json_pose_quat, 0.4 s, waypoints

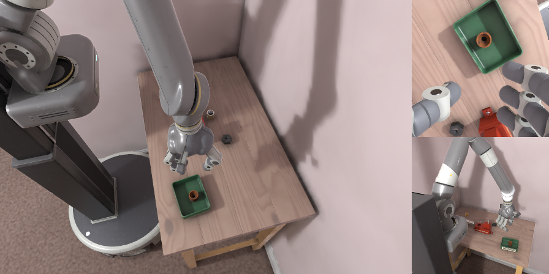R 392 -269 173, 3 -3 -100, -88 47 -5, 44, tips 0 -35 176, 30 33 178, 0 33 178, -30 33 178. Camera 342 -594 798, 14 54 -83, 97 -25 0
{"arm": {"position": [0.392, -0.269, 0.173], "rotation": [0.006, -0.512, 0.859, -0.023], "gripper": 0.044, "thumb": [0.000, -0.035, 0.176], "index": [0.030, 0.033, 0.178], "middle": [0.000, 0.033, 0.178], "ring": [-0.030, 0.033, 0.178]}}

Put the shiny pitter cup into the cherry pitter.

{"arm": {"position": [0.419, -0.207, 0.174], "rotation": [0.014, -0.687, 0.725, -0.056], "gripper": 0.045}}
